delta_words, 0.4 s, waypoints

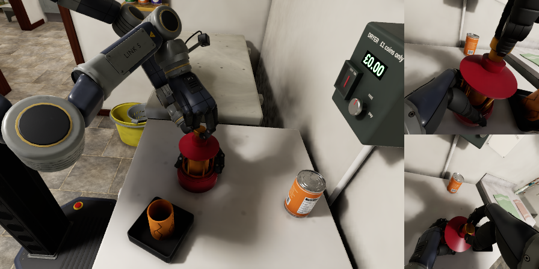R 11 370 443, 0 100 1, 68 0 -73, 24, tips 14 27 124, 24 67 125, 6 66 125, -10 42 56, -22 42 51. L 15 517 448, -8 64 -76, -100 -1 9, 96, tips 16 13 123, 21 -101 126, 5 -107 125, -12 -104 122, -28 -97 106. Base. Camera 556, 3 66 75, 100 -5 0

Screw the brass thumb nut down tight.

R down 1 near 1 ccw 45 open 7t500497500i500503500m500503500r500500500l500500501 L left 1 down 3 near 1 tipright 1 close 9t493478504i500511502m500514502r501504501 B500500500
